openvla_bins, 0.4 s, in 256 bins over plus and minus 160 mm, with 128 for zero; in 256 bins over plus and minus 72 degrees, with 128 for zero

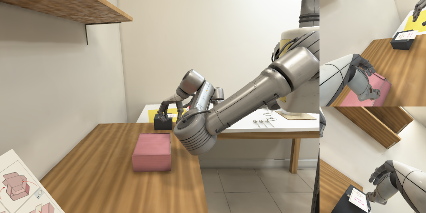R 128 -15 1400, -73 64 22, -68 -72 -14, 29, tips 15 27 135, 25 72 135, 7 73 135, -11 73 131. L 59 64 1092, 0 96 28, 84 15 -53, 49, tips 13 -18 134, 25 -84 135, 6 -84 135, -12 -84 132. Base. Camera 489, -5 -97 -25

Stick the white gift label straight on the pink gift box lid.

120 165 141 128 128 128 68 128 128 128 128 128 128 128 128 128 128 128 128 128 128 128 128 128 128 121 128 128 128 128 128 128 128 128 128 128 128 128 128 128 128
